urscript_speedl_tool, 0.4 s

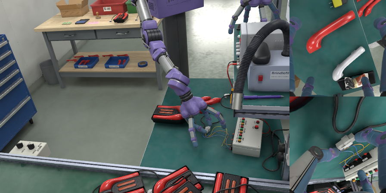R 171 898 1063, 39 88 -28, 82 -47 -34, 80, tips 0 -8 177, 62 2 179, 0 92 179, -138 0 162. L 446 503 1292, 0 100 0, -100 0 -6, 195, tips 0 110 179, 110 0 179, 0 -110 179, -110 0 179. Camera 926, -7 53 84, 99 13 0

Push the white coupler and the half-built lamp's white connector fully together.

speedl(in_tool([0.000, 0.000, 0.000, 0.00, 0.00, 0.00]), a=5) # right
rq_move(150) # right
set_thumb([0.000, 0.000, 0.000]) # right
set_index([0.002, -0.016, -0.001]) # right
set_middle([0.000, 0.000, 0.000]) # right
set_ring([0.000, 0.000, 0.000]) # right
speedl(in_tool([0.000, 0.000, 0.000, 0.00, 0.00, 0.00]), a=5) # left
rq_move(0) # left
set_thumb([0.000, 0.000, 0.000]) # left
set_index([0.000, 0.000, 0.000]) # left
set_middle([0.000, 0.000, 0.000]) # left
set_ring([0.000, 0.000, 0.000]) # left
